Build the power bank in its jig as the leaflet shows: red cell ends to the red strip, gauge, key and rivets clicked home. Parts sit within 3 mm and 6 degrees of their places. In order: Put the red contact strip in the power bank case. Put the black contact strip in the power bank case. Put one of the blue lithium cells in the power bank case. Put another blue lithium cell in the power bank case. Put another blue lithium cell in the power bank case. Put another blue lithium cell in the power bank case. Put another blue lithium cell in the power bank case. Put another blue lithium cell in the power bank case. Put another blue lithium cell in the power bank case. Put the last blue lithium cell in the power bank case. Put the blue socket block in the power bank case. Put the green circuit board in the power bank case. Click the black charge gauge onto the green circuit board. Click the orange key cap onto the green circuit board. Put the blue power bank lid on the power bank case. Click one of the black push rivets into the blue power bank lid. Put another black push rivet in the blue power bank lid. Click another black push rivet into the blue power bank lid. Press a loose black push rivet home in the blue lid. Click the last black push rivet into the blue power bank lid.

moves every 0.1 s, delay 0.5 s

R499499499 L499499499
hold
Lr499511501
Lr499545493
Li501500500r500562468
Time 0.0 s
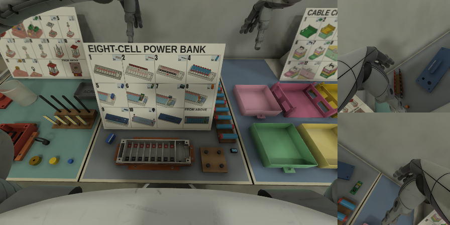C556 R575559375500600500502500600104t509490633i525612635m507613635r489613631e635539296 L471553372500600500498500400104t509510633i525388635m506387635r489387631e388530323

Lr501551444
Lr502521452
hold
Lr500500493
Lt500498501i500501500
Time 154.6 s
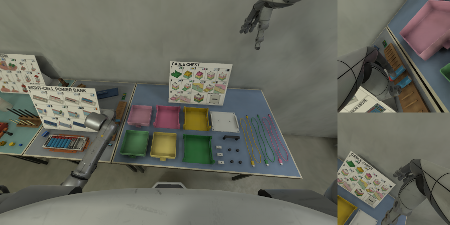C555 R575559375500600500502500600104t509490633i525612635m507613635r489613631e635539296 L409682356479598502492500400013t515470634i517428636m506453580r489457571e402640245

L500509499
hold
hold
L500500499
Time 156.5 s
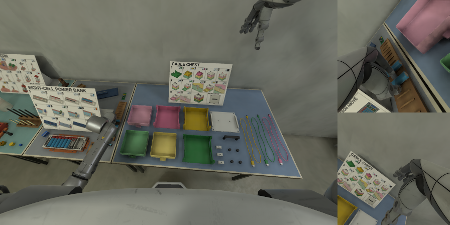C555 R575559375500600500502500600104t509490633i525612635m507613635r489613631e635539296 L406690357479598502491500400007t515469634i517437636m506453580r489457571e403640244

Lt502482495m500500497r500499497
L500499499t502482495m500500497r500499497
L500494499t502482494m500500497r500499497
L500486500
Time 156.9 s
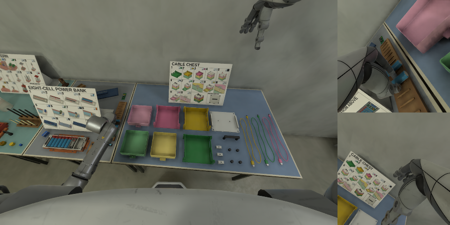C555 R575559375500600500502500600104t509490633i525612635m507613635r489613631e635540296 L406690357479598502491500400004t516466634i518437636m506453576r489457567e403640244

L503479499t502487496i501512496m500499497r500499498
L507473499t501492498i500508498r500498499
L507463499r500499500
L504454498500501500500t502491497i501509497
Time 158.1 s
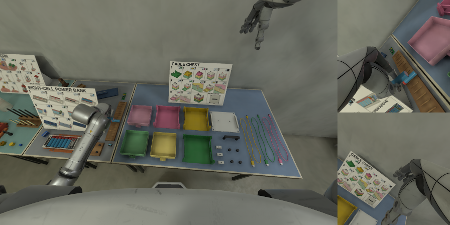C555 R575559375500600500502500600104t509490633i525612635m507613635r489613631e635539296 L406663355479598504483500402005t516466634i517437636m507452568r489454561e392635246

L445506473497539503500e477457504
L448513474498537503500e488475510
L454523476498532503500
L460533479499527503500
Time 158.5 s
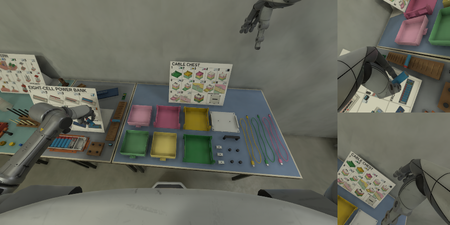C555 R575559375500600500502500600104t509490633i525612635m507613635r489613631e636539296 L384658344479597509433492426005t516465634i517436636m507452568r489454560e363609237

L471540485499520502500
L482542490499513502500
L491535495499507502500
L497524497
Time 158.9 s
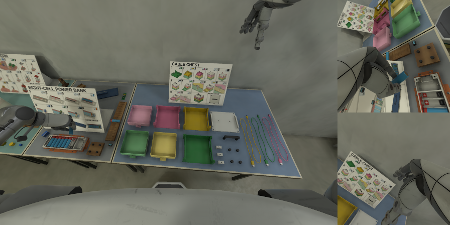C555 R575559375500600500502500600104t509490633i525612635m507613635r489613631e636540296 L361661333481597518404486475005t516465634i517436636m507452568r489454560e352591236

L500512498
hold
Lt503485496i502515495
Lt502490498i501510497
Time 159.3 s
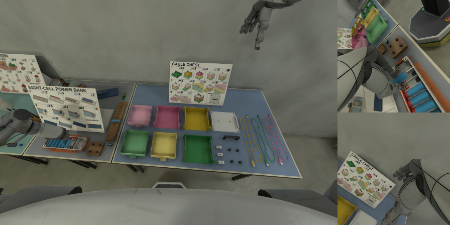C555 R575559375500600500502500600104t509490633i525612635m507613635r489613631e636540296 L348678327485596522402484506005t516465634i517436636m507452568r489454560e354595242

Lt502492498i501508497
Lt502492498r500500501
hold
L501497499t502491498m500500501
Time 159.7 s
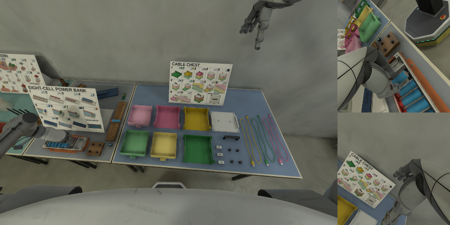C555 R575559375500600500502500600104t509490633i525612635m507613635r489613631e636540296 L347685326485596522402483508005t516465634i517436636m507452568r489454560e356599245

hold
hold
hold
L501504502497499500500
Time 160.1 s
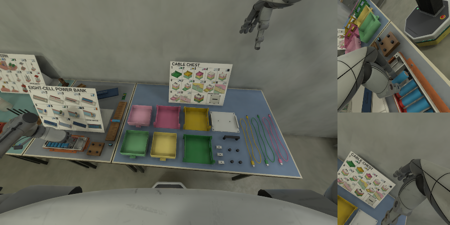C555 R575559375500600500502500600104t509490633i525612635m507613635r489613631e636540296 L347685326485596522402483508006t516465634i517436636m507452568r489454560e356599245

L502508503493498500500
L503506503493499501500t502491497
L502503502495500501500t503489497i502511497
L501501501500500500500t502491497i501509497m500500499
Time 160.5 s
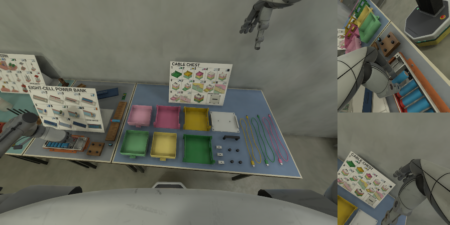C555 R575559375500600500502500600104t509490633i525612635m507613635r489613631e636540296 L347684326485596522402482508006t516465635i517436636m507452569r489454561e356599245

L501501499505500500500t502492498i501509498
L501501498508500500500t502492498
L501501498509500500500t502492498m500500501
L500502497
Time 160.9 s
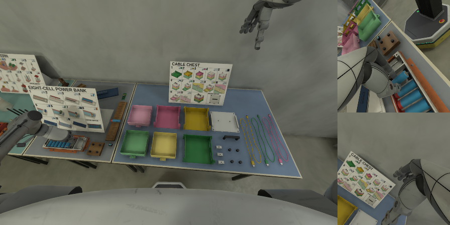C555 R575559375500600500502500600104t509490633i525612635m507613635r489613631e636540296 L347687327484598514402483508005t516465634i517436636m507452569r489454561e357600250

L500502498502500500500
hold
hold
Lt502490497
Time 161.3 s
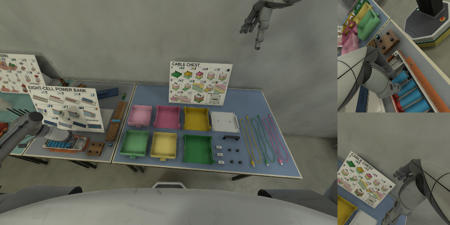C555 R575559375500600500502500600104t509490633i525612635m507613635r489613631e636539296 L347688327484597517402483507005t516465634i517436636m507452568r489454561e358601248

Lm500500499
Lt502493498i501507498
Lt500498499i500503499m500499500
L501500499t500501500i500499500m500500501
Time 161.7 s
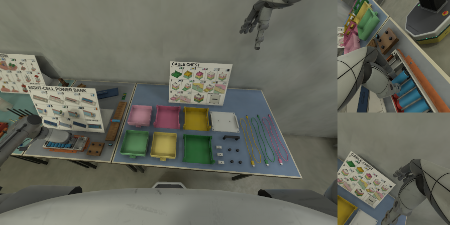C555 R575559375500600500502500600104t509490633i525612635m507613635r489613631e636540296 L347689327484596524402482506006t516465634i517436636m507452569r489454561e358602246

hold
Lt500501500i500499500
hold
Lt499504500i499497500
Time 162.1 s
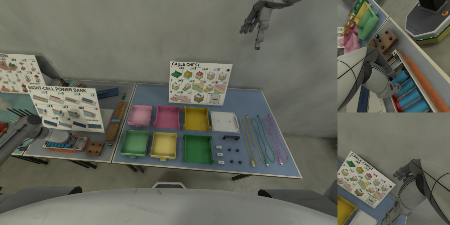C555 R575559375500600500502500600104t509490633i525612635m507613635r489613631e636540296 L347689327484596524402482506005t516465634i517435636m507452568r489454561e358602246

Lt499507500i499493499m500500502r500501503
Lt499507500i500495499r500502506
Lm500503505r500503507
L500497499t500499500m500501504r500501506
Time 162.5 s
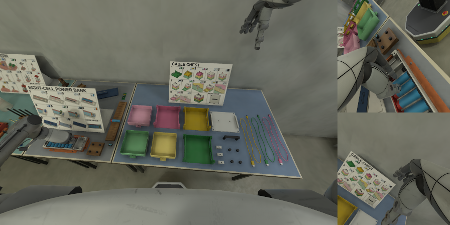C555 R575559375500600500502500600104t509490633i525612635m507613635r489613631e636540296 L347689327484596524402482506007t516466634i517434636m507452569r489454561e358602246

L501490499t501496500m500500503r500500504
L501482499m500500502
L500472499m500500502
L501463499m500500502r500501501
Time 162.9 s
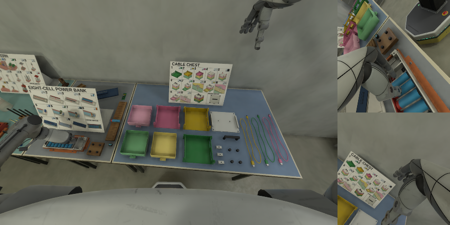C555 R575559375500600500502500600104t509490633i525612635m507613635r489613631e636540296 L347690327484596524402482506016t515473634i516429635m507452571r489455564e358602246

L501452499m500500502
L504445501500498499500m500500502
L513443507500491498500m500500502
L524448514500484497500m500500502
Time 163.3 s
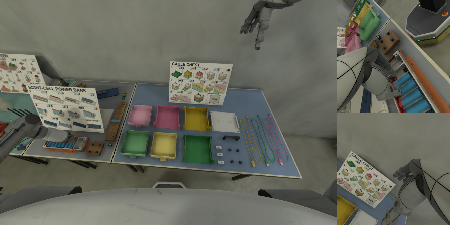C555 R575559375500600500502500600104t509490633i525612635m507613635r489613631e636540296 L347686327484596524402482506014t515471634i517428635m507453575r489456570e357600244

L536463523500475496500m500500502
L546478530501468496500m499499502
L551491532501464496500
L553496533502463496500
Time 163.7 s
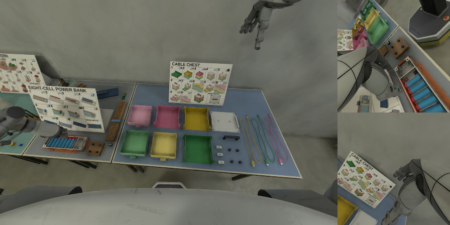C555 R575559375500600500502500600104t509490633i525612635m507613635r489613631e636540296 L348666328484596524402482505013t515470634i517428635m507454577r489457571e351590239

L554499533504463496500
L555499534505463496500e531555521
L554499534505463497500e543563528
L553501534505463498500e553563535
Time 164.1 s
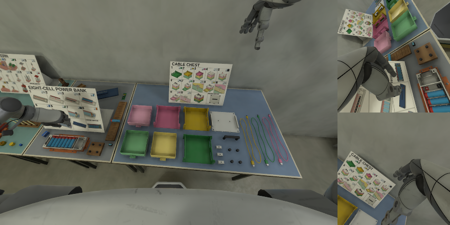C555 R575559375500600500502500600104t509490633i525612635m507613635r489613631e636540296 L362650337480597517405486471013t515470634i517428635m507454580r489457571e349586238

L551507532505465498500e561558537
L548515529505468499500e564550534
L534526520504478500500e551535521
L520535510503488501500e535522507
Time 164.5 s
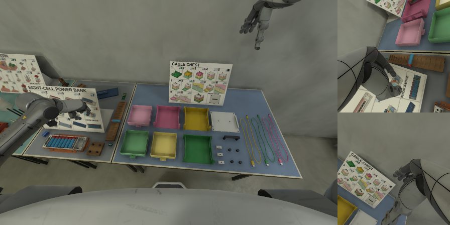C555 R575559375500600500502500600104t509490633i525612635m507613635r489613631e636539296 L384650350479597507435491425013t515470634i517428635m506453580r489457571e357602244

L508538503501495501500
L502536499
L500536499501500500500
L500535499
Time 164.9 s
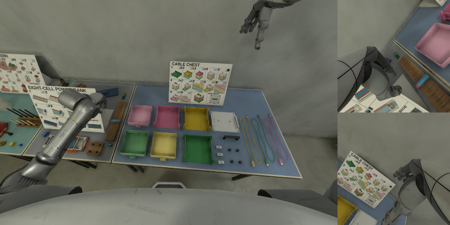C555 R575559375500600500502500600104t509490633i525612635m507613635r489613631e635539296 L403652362480598502475497403013t515470634i517428635m506453580r489457571e381625258

L499530499
L497523499
L497511499
L499503499
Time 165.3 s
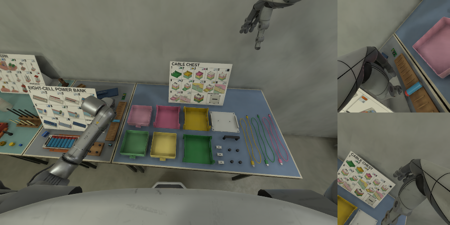C555 R575559375500600500502500600104t509490633i525612635m507613635r489613631e635539296 L410668366479598501492499400013t515470634i517428635m506453580r489457571e391632258

hold
hold
L496504498500501500500
L492510498500502500500
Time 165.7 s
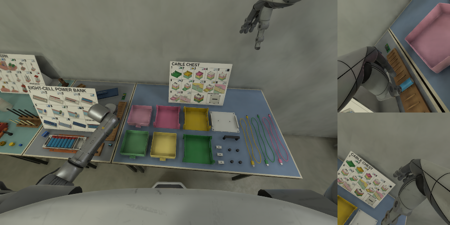C555 R575559375500600500502500600104t509490633i525612635m507613635r489613631e635539296 L409681367479598501492500400013t515470634i517428635m506453580r489457571e395635256

L493513498
L497513499
L499512499
L500508499
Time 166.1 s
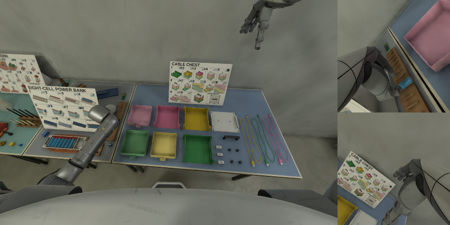C555 R575559375500600500502500600104t509490633i525612635m507613635r489613631e635539296 L409682367479598502492500400013t515470634i517428635m506453580r489457571e395635256

L500504499
hold
hold
Lt500499500i499501500
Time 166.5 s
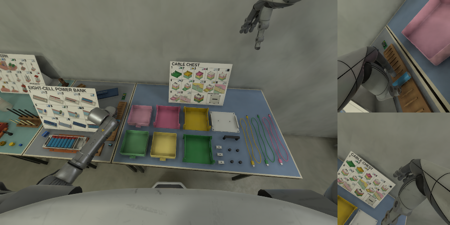C555 R575559375500600500502500600104t509490633i525612635m507613635r489613631e635539296 L407688366479598502490500400013t515470634i517428635m506453580r489457571e395635255

Lt501496500i500504500
hold
Lt500496500i500505500
Lt500497500i500505500
Lt500502500i500505500
Lt500501500i500501500
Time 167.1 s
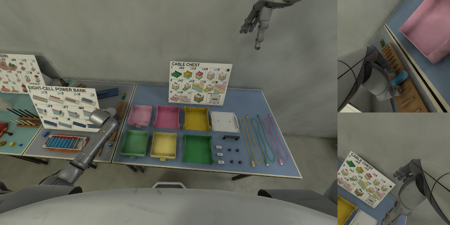C555 R575559375500600500502500600104t509490633i525612635m507613635r489613631e635539296 L407690366479598502490500400013t515470634i517428635m506453580r489457571e395635255

Lt501493498i501506498m500500499r500499499
Lt501486496i502512495m500500496r500500497
Lt502482495i503516494
Lt501483495m500500497r500500497
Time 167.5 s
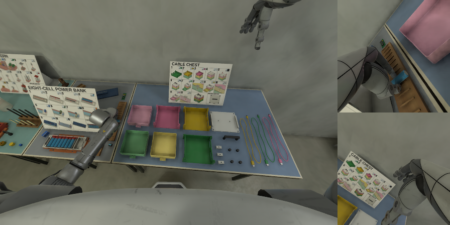C555 R575559375500600500502500600104t509490633i525612635m507613635r489613631e635539296 L407690366479598502490500400007t516466634i517434636m506453580r489457571e395635255

Lt501484495m500500497r500500497
Lt501484495m500500497r500500497
Lt501484495m500500497r500499497
Lt501484495m500500497r500499497
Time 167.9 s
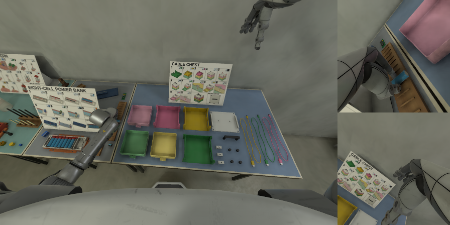C555 R575559375500600500502500600104t509490633i525612635m507613635r489613631e635539296 L407690366479598502490500400005t516466634i517436635m506453579r489456570e395635255

L500498499t502484495m500500497r500499497
L500493499t502484495m500500497r500499497
L500486499t502484495m500500497
L503479499t502484495m500499497r500499498
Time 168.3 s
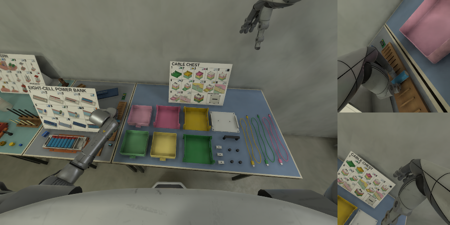C555 R575559375500600500502500600104t509490633i525612635m507613635r489613631e635539296 L407690366479598502490500400005t516465634i518436635m506452575r489457566e395635255

L507473498t502484495r500498499
L507464498t502484495
L505455499t502484495
L502449498500501500500t502484495
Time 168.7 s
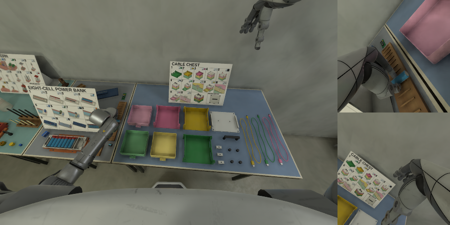C555 R575559375500600500502500600104t509490633i525612635m507613635r489613631e635539296 L407689366479598502490500400005t516465634i518436635m507452571r489455562e395635255

L495448495500505500500
L478454485499516500500
L463464474499528500500
L452476465499535499500
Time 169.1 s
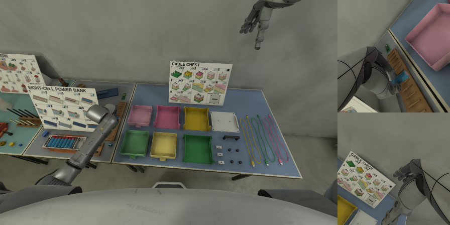C555 R575559375500600500502500600104t509490633i525612635m507613635r489613631e635539296 L409678366479598502490500400005t516465634i518436635m507451568r489453560e393634255

L448486462499538499500
L447492462499540499500
L447497463499540499500e458424481
L447502465499538499500e476447490
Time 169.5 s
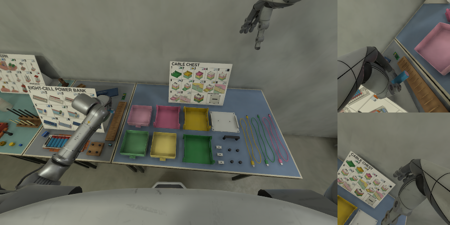C556 R575559375500600500502500600104t509490633i525612635m507613635r489613631e635539295 L406657363479598505479500402005t516465634i518436635m507451568r489453560e382627255

L450508467499537499500
L454518469500534498500
L459527471499531498500
L468537476499525499500
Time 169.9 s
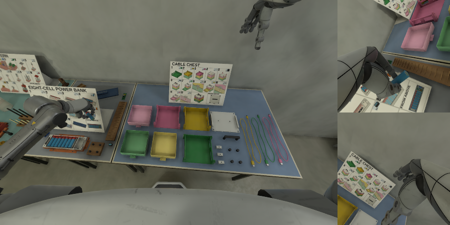C555 R575559375500600500502500600104t509490633i525612635m507613635r489613631e636539296 L386650349484598514430499428005t516465634i518436635m507451568r489453560e355597240

L476543482499519500500
L484546488499512501500
L490544493499507501500
L496536495499504501500
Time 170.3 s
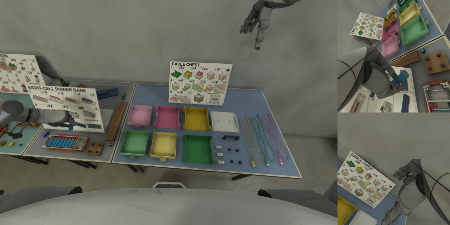C555 R575559375500600500502500600104t509490633i525612635m507613635r489613631e635540296 L364654335494598521403500475005t516465634i518436635m507451568r489453560e348583237

L499525497
L500513498
hold
hold
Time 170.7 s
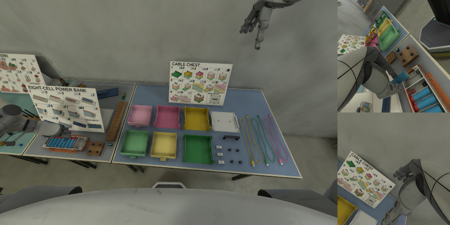C555 R575559375500600500502500600104t509490633i525612635m507613635r489613631e636539296 L354672327502598522400501504005t516465634i518436635m507451568r489453560e353592244

hold
L501503502498496501500
L502507504495493501500
L503506503495495501500
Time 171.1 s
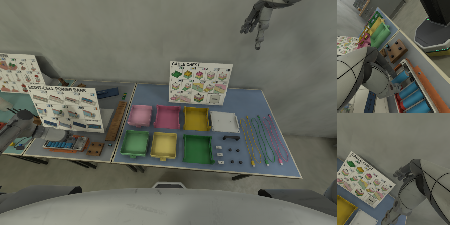C555 R575559375500600500502500600104t509490633i525612635m507613635r489613631e636539296 L352684326503598521400501508005t516465634i518436635m507451568r489453560e357599249

L502504501496498501500
L501502500501499500500
L501500500505500500500
L501500499508500500500
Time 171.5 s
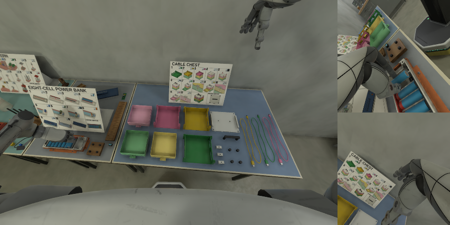C555 R575559375500600500502500600104t509490633i525612635m507613635r489613631e636539296 L352685327501598519400500506005t516465634i518436635m507451568r489453560e357599250

L501501498509500499500
L501500497
L500500498502500500500
hold
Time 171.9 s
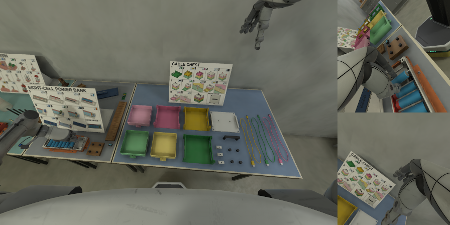C556 R575559375500600500502500600104t509490633i525612635m507613635r489613631e636539296 L353688328500599515400500501005t516465634i518436635m507451568r489453560e358601252

L501499499i501514495
hold
L500499499
hold
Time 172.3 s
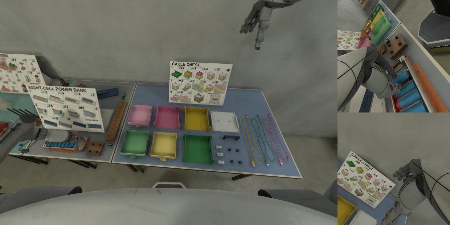C555 R575559375500600500502500600104t509490633i525612635m507613635r489613631e636540296 L353688328501597525400501501005t516465634i518437635m507451568r489453560e358602248

Lt503487496i502510496
Lt501496499i501504499
Lt500501500i500499500
hold
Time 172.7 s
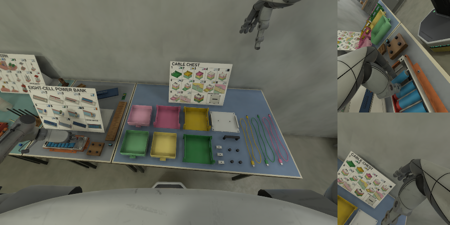C555 R575559375500600500502500600104t509490633i525612635m507613635r489613631e636540296 L353688328501597525400501501005t516465634i517436635m507451568r489453560e358602247

Lt500501500
Lt500501500i499500500
Lt499504500i499498500
Li499497500
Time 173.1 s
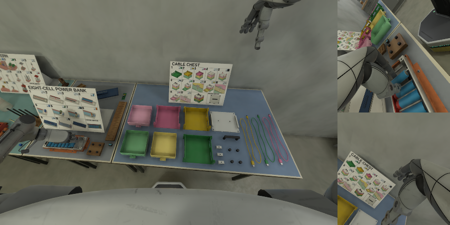C555 R575559375500600500502500600104t509490633i525612635m507613635r489613631e636539296 L353688328501597525400501501006t516465634i517435635m507451568r489453560e358602247

Lt499505500i500498500
hold
L501498499
L501491499t500500501i500499500m500500502r500501502
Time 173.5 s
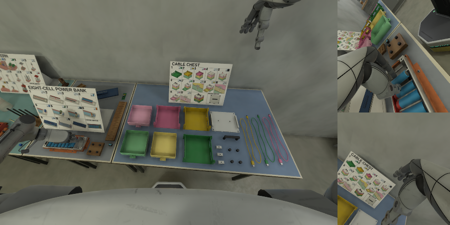C555 R575559375500600500502500600104t509490633i525612635m507613635r489613631e636539296 L353688328501597525400501501007t516466634i517434635m507451568r489453560e358602247

L499483499500498500500t500498500m500499504r500502505
L491480501499487500500t500498500i499498500m500501507r500501506e492487491
L484482504497474500500m500501504r500501506
L476486507497463499500i500499500m500503505r500501505
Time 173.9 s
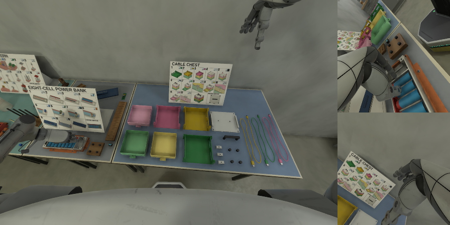C555 R575559375500600500502500600104t509490633i525612635m507613635r489613631e636539296 L353688328501597525400500501013t515471634i517432635m507451568r489453560e358602247

L471490509497456498500m500501505r500502504
L467493509497453498500m500500505
L467495509497452498500m500500502
L467497509498452498500m500499502
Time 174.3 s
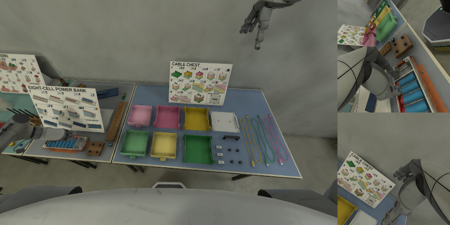C555 R575559375500600500502500600104t509490633i525612635m507613635r489613631e636540296 L350682328497597523401500487013t515470634i516429635m507452573r489455566e356598244

L467498509499452498500
L467498509500452497500
L468499509501453497500
L468500509502453498500r500500501
